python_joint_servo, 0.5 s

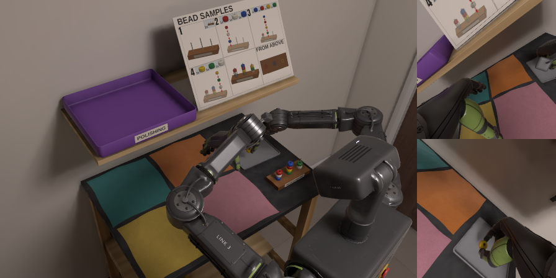R joints 101 58 -106 97 65 -58 54, 570 -311 69, -1 0 -100, 100 -10 -1, 7, tips 15 33 124, 15 65 125, 7 45 63, -10 43 56, -22 41 51. L joints 104 7 -78 91 -113 99 -100, 488 -62 233, 0 0 -100, -100 0 0, 96, tips 15 12 123, 21 -106 124, 4 -106 125, -13 -107 122, -28 -104 102. Torso joints 317. Base. Camera -127 656 1119, 53 -55 -65, -71 -70 2
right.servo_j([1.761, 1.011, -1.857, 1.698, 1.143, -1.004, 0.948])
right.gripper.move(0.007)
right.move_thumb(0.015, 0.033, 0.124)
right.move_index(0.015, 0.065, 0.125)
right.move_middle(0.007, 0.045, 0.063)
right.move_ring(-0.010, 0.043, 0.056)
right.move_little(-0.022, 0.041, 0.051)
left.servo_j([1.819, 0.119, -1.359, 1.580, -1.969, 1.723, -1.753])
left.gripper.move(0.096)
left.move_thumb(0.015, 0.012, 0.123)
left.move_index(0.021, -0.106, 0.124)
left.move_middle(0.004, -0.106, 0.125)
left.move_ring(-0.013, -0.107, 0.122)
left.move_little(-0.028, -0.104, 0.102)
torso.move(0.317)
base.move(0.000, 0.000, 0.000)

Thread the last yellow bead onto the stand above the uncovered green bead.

right.servo_j([1.800, 1.274, -1.809, 1.864, 1.206, -1.031, 0.756])
right.gripper.move(0.000)
right.move_thumb(0.016, 0.042, 0.121)
right.move_index(0.017, 0.055, 0.122)
right.move_ring(-0.010, 0.044, 0.056)
right.move_little(-0.021, 0.041, 0.051)
left.servo_j([1.817, 0.121, -1.361, 1.582, -1.971, 1.721, -1.753])
torso.move(0.319)
